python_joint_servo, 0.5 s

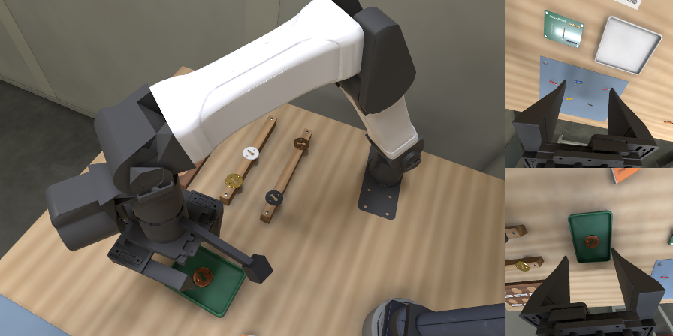R joints 48 36 69 76 91 50, 301 14 68, 0 -2 -100, 3 100 -2, 75. L joints 0 28 73 83 89 1, 398 294 110, -6 -2 -100, -1 100 -2, 75. Camera 192 168 557, 17 -56 -81, -94 -35 5
right.servo_j([0.837, 0.624, 1.213, 1.320, 1.584, 0.868])
right.gripper.move(0.075)
left.servo_j([0.005, 0.491, 1.267, 1.441, 1.548, 0.009])
left.gripper.move(0.075)

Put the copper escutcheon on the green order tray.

right.servo_j([0.837, 0.555, 1.137, 1.455, 1.584, 0.868])
